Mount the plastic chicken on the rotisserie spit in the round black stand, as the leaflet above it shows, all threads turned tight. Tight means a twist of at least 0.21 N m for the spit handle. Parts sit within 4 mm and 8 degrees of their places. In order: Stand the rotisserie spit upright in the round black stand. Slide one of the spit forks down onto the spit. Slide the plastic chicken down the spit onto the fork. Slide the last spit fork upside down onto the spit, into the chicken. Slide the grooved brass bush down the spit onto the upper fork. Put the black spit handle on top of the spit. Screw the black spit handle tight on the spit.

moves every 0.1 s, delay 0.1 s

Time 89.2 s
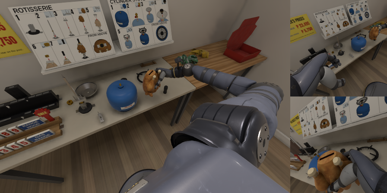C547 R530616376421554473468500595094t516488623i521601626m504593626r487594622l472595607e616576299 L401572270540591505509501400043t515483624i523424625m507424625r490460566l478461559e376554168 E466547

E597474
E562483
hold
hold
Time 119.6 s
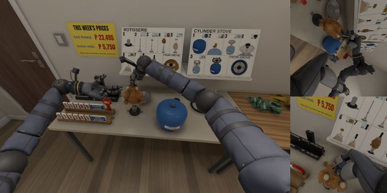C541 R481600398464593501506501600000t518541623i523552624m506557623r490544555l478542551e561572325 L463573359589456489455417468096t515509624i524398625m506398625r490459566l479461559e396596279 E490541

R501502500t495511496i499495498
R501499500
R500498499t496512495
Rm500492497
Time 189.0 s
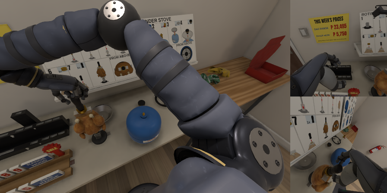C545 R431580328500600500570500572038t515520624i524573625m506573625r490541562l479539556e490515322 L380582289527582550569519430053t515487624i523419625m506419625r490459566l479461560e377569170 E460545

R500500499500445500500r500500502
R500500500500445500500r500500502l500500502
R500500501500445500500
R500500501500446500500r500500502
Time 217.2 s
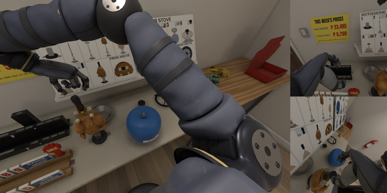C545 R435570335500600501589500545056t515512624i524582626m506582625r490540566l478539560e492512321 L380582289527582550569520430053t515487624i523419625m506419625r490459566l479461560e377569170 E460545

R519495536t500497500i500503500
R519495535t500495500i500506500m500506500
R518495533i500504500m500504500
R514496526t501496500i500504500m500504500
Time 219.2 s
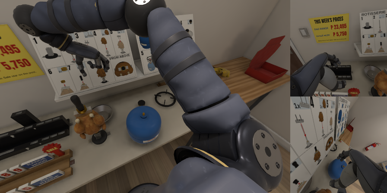C545 R447566356500600500589499545073t515503625i524590626m507591625r490540566l478539560e502512329 L380582289527582550569519430053t515487624i523419625m506419625r490459566l479461560e377569170 E460545

done
